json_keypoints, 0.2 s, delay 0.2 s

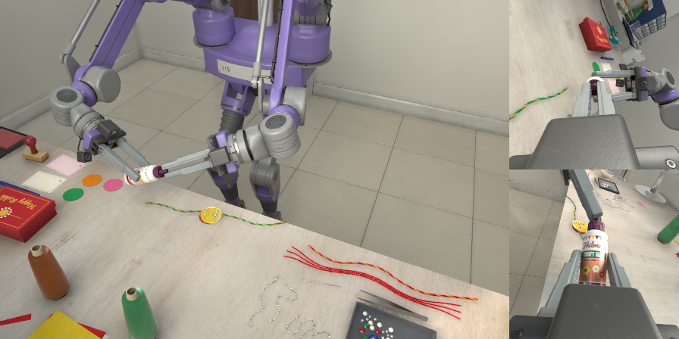R 678 63 70, 17 92 -36, 97 -8 23, 34. L 672 134 97, 45 -83 -32, -24 -46 86, 8. Camera 1184 557 598, -72 -33 -61, -42 91 1
{"right": {"points": [657.8, -47.2, 113.1, 651.6, 65.1, 63.2, 704.1, 60.6, 75.8]}, "left": {"points": [618.4, 233.8, 135.1, 669.2, 127.5, 108.4, 675.7, 140.2, 84.6]}}

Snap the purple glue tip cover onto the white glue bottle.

{"right": {"points": [657.3, -46.6, 112.8, 655.9, 65.8, 65.3, 698.9, 62.0, 75.8]}, "left": {"points": [618.9, 224.4, 131.1, 670.5, 119.9, 101.0, 675.2, 129.0, 83.9]}}
